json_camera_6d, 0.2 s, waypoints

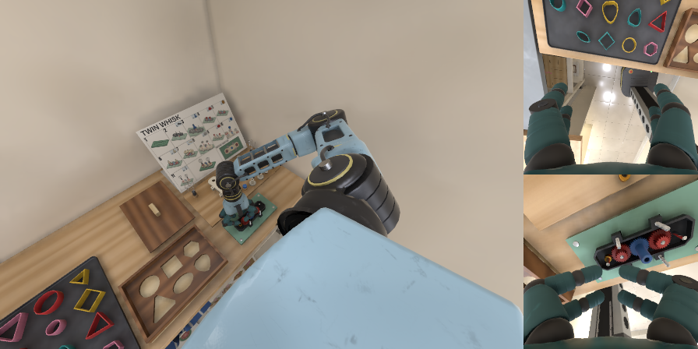R -78 170 672, 10 75 65, 90 -35 26, 17, tips 18 -17 109, 19 17 109, -19 16 109, -19 -16 109. L -431 428 165, 0 64 77, 56 -64 53, 112, tips 19 66 131, 19 -66 131, -19 -66 131, -19 66 131. Base. Head -56 51. Camera 688, 0 -64 -77
{"right": {"position": [-0.078, 0.170, 0.672], "rotation": [-0.423, -0.558, 0.714, 0.900, -0.347, 0.263], "gripper": 0.017, "thumb": [0.018, -0.017, 0.109], "index": [0.019, 0.017, 0.109], "middle": [-0.019, 0.016, 0.109], "ring": [-0.019, -0.016, 0.109]}, "left": {"position": [-0.431, 0.428, 0.165], "rotation": [-0.831, -0.429, 0.354, 0.556, -0.642, 0.528], "gripper": 0.112, "thumb": [0.019, 0.066, 0.131], "index": [0.019, -0.066, 0.131], "middle": [-0.019, -0.066, 0.131], "ring": [-0.019, 0.066, 0.131]}, "base": [0.000, 0.000, 0.000], "head": [-0.982, 0.882]}

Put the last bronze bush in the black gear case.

{"right": {"position": [-0.085, 0.127, 0.706], "rotation": [-0.718, -0.383, 0.581, 0.677, -0.576, 0.458], "gripper": 0.018, "thumb": [0.018, -0.016, 0.109], "index": [0.019, 0.017, 0.109], "middle": [-0.019, 0.016, 0.109], "ring": [-0.019, -0.017, 0.110]}, "left": {"position": [-0.431, 0.428, 0.166], "rotation": [-0.831, -0.429, 0.354, 0.556, -0.642, 0.528], "gripper": 0.112, "thumb": [0.019, 0.066, 0.131], "index": [0.019, -0.066, 0.131], "middle": [-0.019, -0.066, 0.131], "ring": [-0.019, 0.066, 0.131]}, "base": [0.000, 0.000, 0.000], "head": [-0.981, 0.881]}
